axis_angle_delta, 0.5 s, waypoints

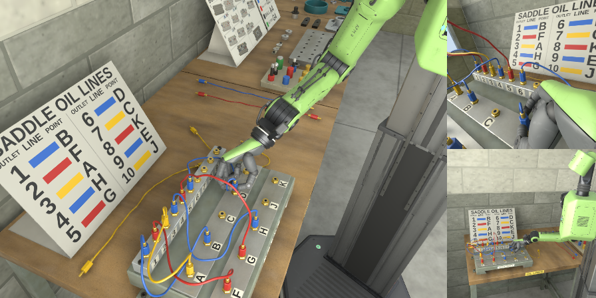R 428 -253 75, 47 43 -77, 63 -78 -5, 1, tips 16 35 106, 19 57 107, 7 45 63, -10 43 56. Base. Camera 855 127 706, -54 -53 -65, -72 70 3

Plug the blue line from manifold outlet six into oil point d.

position: -0.2 -0.1 0.0; rotation: 0.24 -0.90 0.36 6.4; gripper: 0.1; thumb: 0.4 2.0 -1.2; index: 0.3 -1.9 -1.3; middle: 0.0 0.0 0.0; ring: 0.0 0.0 0.0
base: 0.0 0.0 0.0
